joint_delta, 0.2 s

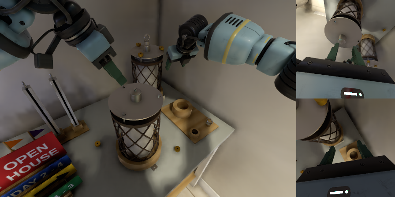R joints 119 31 -93 62 -102 68 27, 735 -267 1036, 50 -1 -87, 10 -99 7, 68. L joints 117 19 -64 92 -86 90 8, 506 -7 1157, 14 -42 -90, 92 40 -5, 42. Torso joints 436. Base. Head -12 41. Camera 180 -18 1355, 74 -16 -66, -21 -98 0

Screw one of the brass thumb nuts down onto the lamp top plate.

R497500499498500498499500 L493546479500516523530500 T501 B500500500
